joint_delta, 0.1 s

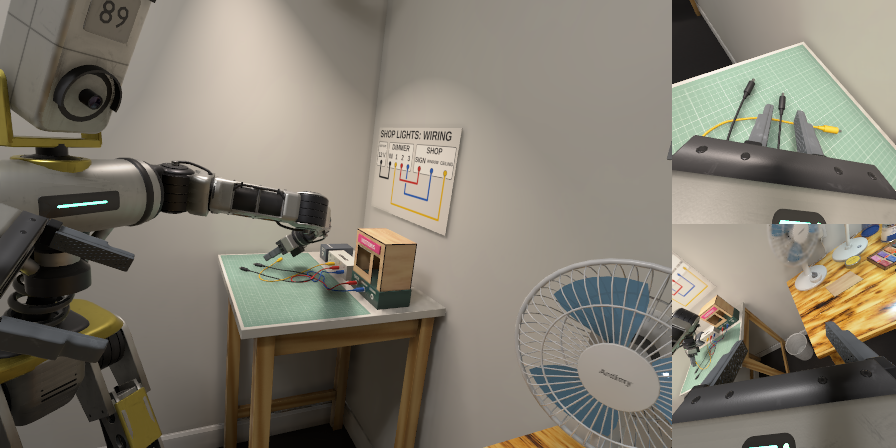R joints 28 36 5 144 -102 87 27, 370 -135 1090, 55 72 -43, 64 -69 -32, 110. L joints 83 36 112 79 37 63 93, 13 649 868, -78 -8 -62, -10 99 0, 30. Torso joints 374. Base. Camera 704 -347 1256, -41 88 -21, 89 44 9

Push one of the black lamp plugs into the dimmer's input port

R501500499500500500501500 L492507508497503497503500 B500500500
